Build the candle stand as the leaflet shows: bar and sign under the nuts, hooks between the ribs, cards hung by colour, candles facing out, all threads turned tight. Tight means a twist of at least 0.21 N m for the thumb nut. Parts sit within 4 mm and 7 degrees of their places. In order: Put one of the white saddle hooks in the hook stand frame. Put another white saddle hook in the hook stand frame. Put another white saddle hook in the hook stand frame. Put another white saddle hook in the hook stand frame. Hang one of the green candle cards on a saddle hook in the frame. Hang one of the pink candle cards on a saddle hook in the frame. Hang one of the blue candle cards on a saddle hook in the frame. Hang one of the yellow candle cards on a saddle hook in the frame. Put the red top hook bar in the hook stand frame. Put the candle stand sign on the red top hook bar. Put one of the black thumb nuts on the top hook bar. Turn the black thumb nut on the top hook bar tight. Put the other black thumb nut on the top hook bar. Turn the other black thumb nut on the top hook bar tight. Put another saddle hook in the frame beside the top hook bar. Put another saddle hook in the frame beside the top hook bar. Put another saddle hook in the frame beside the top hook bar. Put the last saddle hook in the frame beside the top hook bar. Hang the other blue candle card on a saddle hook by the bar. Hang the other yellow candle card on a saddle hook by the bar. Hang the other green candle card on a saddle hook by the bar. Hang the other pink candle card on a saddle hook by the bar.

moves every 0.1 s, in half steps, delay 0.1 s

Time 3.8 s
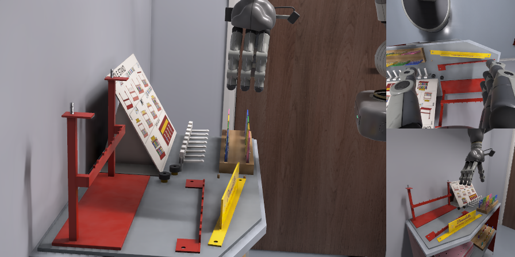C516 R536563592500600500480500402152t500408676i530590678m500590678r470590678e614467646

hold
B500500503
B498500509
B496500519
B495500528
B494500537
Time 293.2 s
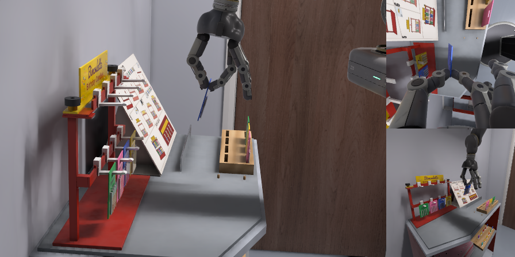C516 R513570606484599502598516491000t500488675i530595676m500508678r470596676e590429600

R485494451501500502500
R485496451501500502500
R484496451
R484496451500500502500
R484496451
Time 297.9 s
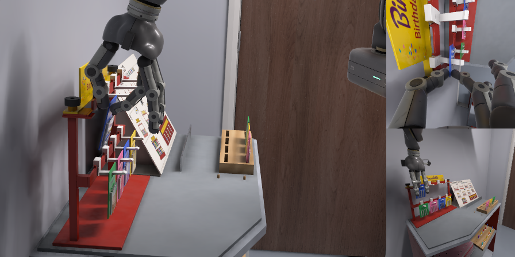C516 R464567530468595506594532491003t500485676i530595676m500511678r470596676e579471520

Rt500496500i500517490r500517490
Ri500516489r500516489
Ri500515489r500513490
Rt500498501r500510492
Ri500507494r500507494
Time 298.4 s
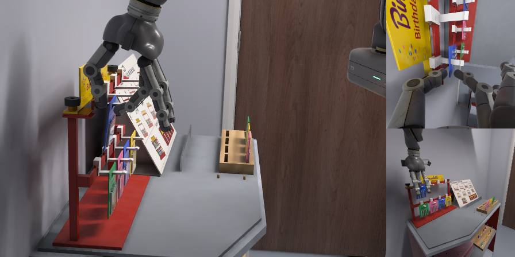C516 R464567531468595506594532491014t500480675i530617663m500518678r470617663e579471520

hold
R500490502500500502500
R500474502499500504500t500498501
R504462501499500504500i500501499
R511460499501498504500t500499500
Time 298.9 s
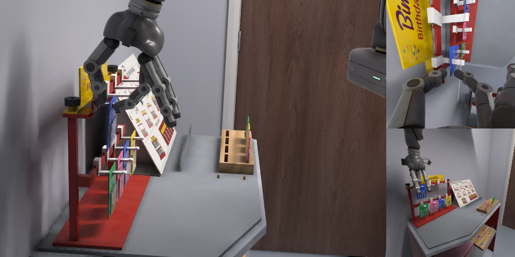C516 R464565531467594506594534491016t500479676i530624657m500518678r470624657e581470520

R525466498
R544474499t500501500e545478493
R555480502e554488483
R562484509e555486487
R557494527501502496500e543476501
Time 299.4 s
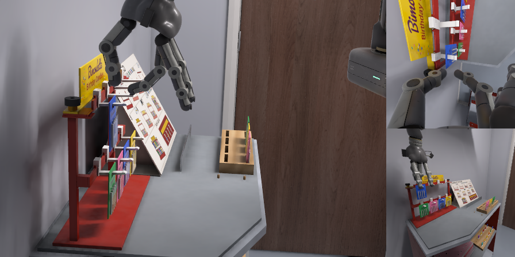C516 R472556531465593505593536492016t500479676i530625657m500518678r470624657e591464518

R548504547500500494500e523472514
R543516568500500492500e507472520
R543524583502500492500e497470528
R545528592502500490500e492468533
R547530599500500490500e485472535
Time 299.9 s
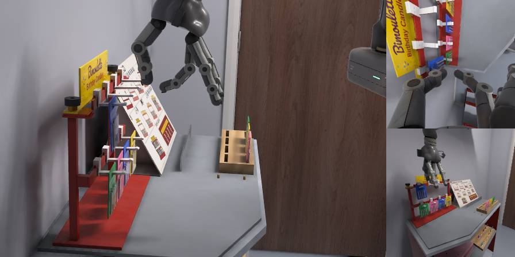C516 R486558545469595506595531492015t500480676i530625657m500518678r470624657e598456523

R549530601500500490500e483472537
R549530599502500490500
R549528599502500490500
R549528599502500490500
R547530599500500490500
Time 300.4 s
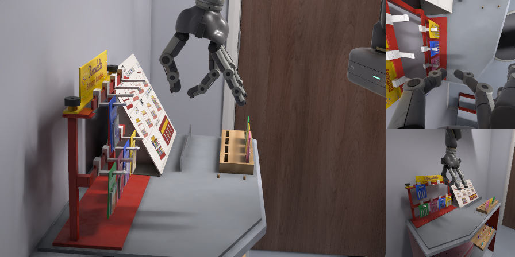C516 R500567573477597506597523493015t500480676i530625657m500518678r470624657e593448534

R547530599500500490500e463478557
R549530599502500490500e463480559
R549530599502500490500
R549530599502500490500
R547530599502500490500
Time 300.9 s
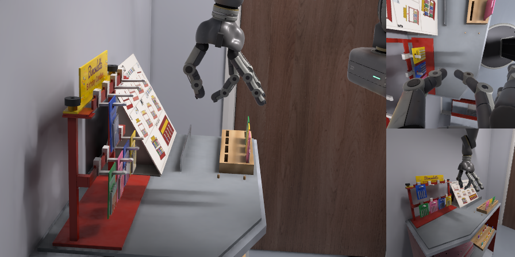C516 R514575600486599507599515493015t500480676i530625657m500518678r470624657e583443549

R547528599500500490500
R549528599500500490500
R549530599502500490500
R549530599502500490500
R548532597502500492500
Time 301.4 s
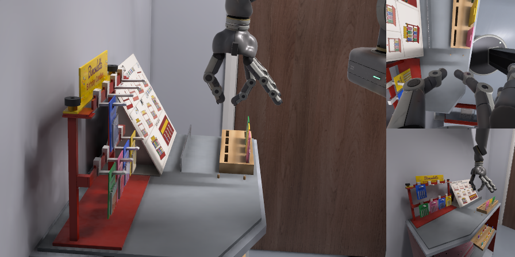C516 R528584628495600508600506494015t500480676i530625657m500518678r470624657e569445564

R548538597501502494500
R545544592501502496500
R541546582500500498500
R535546566
R527544550
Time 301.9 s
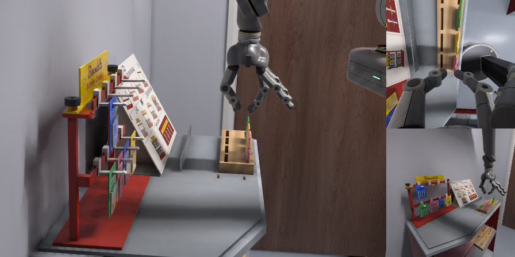C516 R540595654500600508600500494015t500480676i530625657m500518678r470624657e555451585

R515542531
R507540514
R503528503
hold
R500500498
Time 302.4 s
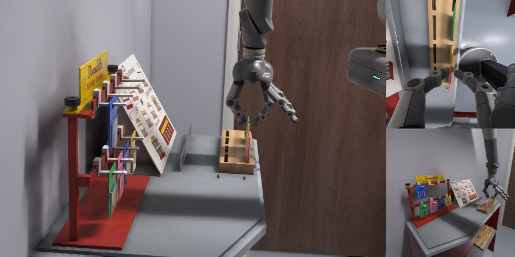C516 R544606662500600508600500494015t500480676i530625657m500518678r470624657e549458597

hold
hold
R502514499
R505528497500500498500
R502532499
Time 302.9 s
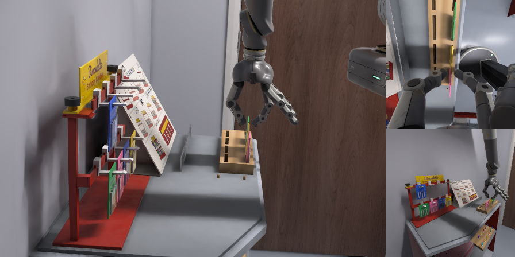C516 R544607661500600508600501494015t500480676i530625657m500518678r470624657e549458598

R500528500
R502516500
R500504500
hold
hold
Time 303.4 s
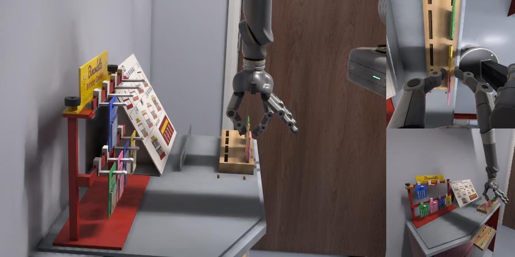C516 R545613661501600509600500494015t500480676i530625657m500518678r470624657e546462601

Rt500506500m500495500
hold
Rt500506500m500495500
Rt500506500m500495500
Rt500506500m500495500
